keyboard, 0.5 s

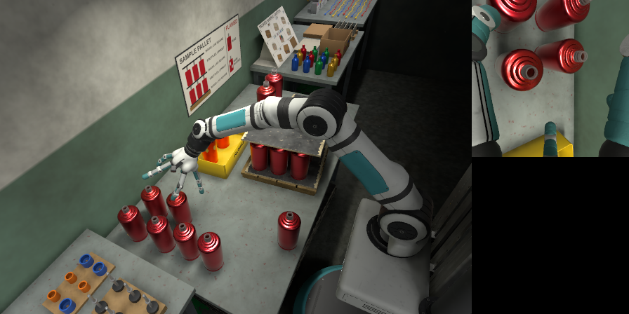R -298 781 722, -61 78 -13, -21 0 98, 155, tips 0 -85 146, 111 -36 131, 50 69 147, -50 70 147, -113 -36 129. Base. Camera 1040, -5 69 73, 100 8 0

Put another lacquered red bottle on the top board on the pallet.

> a2 f93 w2 x32 thumb 0 13 0 middle -10 -15 0 ring 10 -14 0
